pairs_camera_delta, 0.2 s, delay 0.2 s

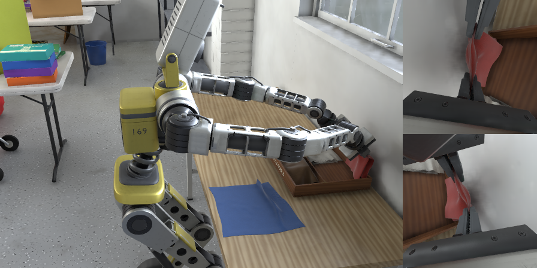R 589 70 1435, 57 36 74, 71 -67 -22, 3. L 579 48 1526, 71 68 18, -71 67 22, 4. Base. Camera 866, 0 -89 -47

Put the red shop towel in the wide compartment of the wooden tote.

R: position x=-23 y=+12 z=+3 rotation rx=-0.2 ry=-0.4 rz=+0.9 grip=-3 | L: position x=-17 y=+15 z=+4 rotation rx=-0.2 ry=-0.5 rz=+1.0 grip=-4 | base forward=+0 left=+0 turn_left=+0.0
